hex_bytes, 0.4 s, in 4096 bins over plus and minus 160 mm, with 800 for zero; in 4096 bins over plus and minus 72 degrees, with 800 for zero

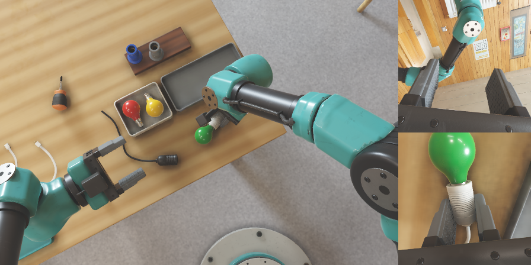R 56 945 197, -27 93 -26, -76 -4 64, 27. L -134 713 65, 84 12 53, -45 -40 80, 64. Camera 964, 0 99 16, 100 0 0

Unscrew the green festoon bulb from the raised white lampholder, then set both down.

84780A74D800800800FF283F7DF8BA80080080051B
